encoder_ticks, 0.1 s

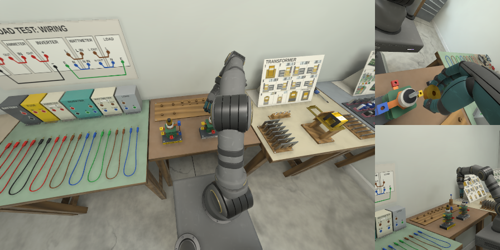R joints -11 26 -38 79 37 111 -145, 419 -43 185, 1 0 -100, -50 87 0, 24, tips 13 21 104, 20 57 106, 5 58 105. Torso joints 476. Base. Head -10 52. Camera 14 146 613, 61 -11 -79, -17 -99 0
1925,2347,1611,2942,2468,3316,397,24,13,21,104,20,57,106,5,58,105,476,0,0,2048,1935,2640

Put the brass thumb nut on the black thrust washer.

1954,2342,1654,2945,2396,3341,303,9,14,32,102,19,51,104,5,53,104,477,0,0,2048,1935,2640
